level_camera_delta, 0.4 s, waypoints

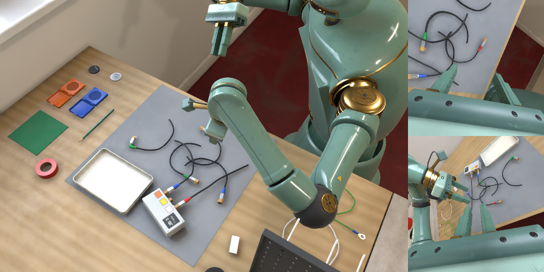R 40 632 755, -22 64 -73, -66 45 60, 18. L 42 747 590, -3 92 39, 40 -34 85, 73. Camera 885, 0 80 60, 100 0 0

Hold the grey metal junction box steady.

R466513461501522493500 L447533473490521488500
